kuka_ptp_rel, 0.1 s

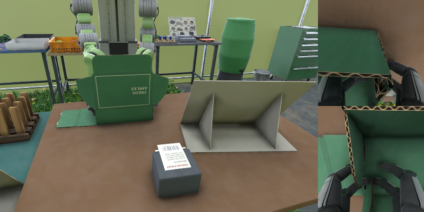R joints -12 31 38 25 38 -114 -46, 633 -78 14, 0 0 -100, -10 99 0, 34, tips 18 -25 143, 18 25 142, -18 6 136, -18 -8 137. L joints -8 -8 61 50 23 -96 -46, 613 145 15, 39 4 -92, -11 99 0, 10, tips 19 14 129, 18 -12 128, -18 -13 128, -18 13 129. Torso joints 649. Base. Camera 1495 39 486, -88 16 -45, 16 99 3

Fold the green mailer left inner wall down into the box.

R: GRIP(61.1)
R: SET_thumb({thumb_x 0.1, thumb_y -1.5, thumb_z 0.0})
R: SET_middle({middle_x 0.0, middle_y 1.2, middle_z 1.0})
L: GRIP(12.6)
L: SET_thumb({thumb_x 0.0, thumb_y 1.4, thumb_z 1.4})
L: SET_index({index_x 0.0, index_y -1.8, index_z 1.4})
L: SET_middle({middle_x 0.0, middle_y -1.3, middle_z 1.8})
